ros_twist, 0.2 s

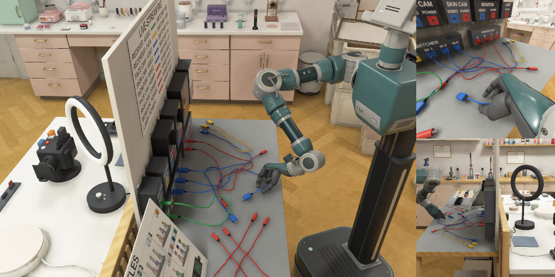R 487 -9 23, 60 12 -79, 20 -98 0, 8, tips 15 30 124, 15 63 125, 7 44 74, -10 40 66, -21 39 59. Base. Camera 950 898 972, -23 -78 -58, -95 30 -3

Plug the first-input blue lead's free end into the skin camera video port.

twist: {linear: {x: 0.005, y: 0.003, z: 0.000}, angular: {x: 0.00, y: 0.00, z: 0.00}}
gripper: {position: 0.008}
thumb: {thumb_x: 0.000, thumb_y: 0.000, thumb_z: 0.000}
index: {index_x: 0.000, index_y: 0.000, index_z: 0.000}
middle: {middle_x: 0.000, middle_y: 0.000, middle_z: 0.000}
ring: {ring_x: 0.000, ring_y: 0.000, ring_z: 0.000}
little: {little_x: 0.000, little_y: 0.000, little_z: 0.000}
cmd_vel: {linear: {x: 0.000, y: 0.000}, angular: {z: 0.00}}
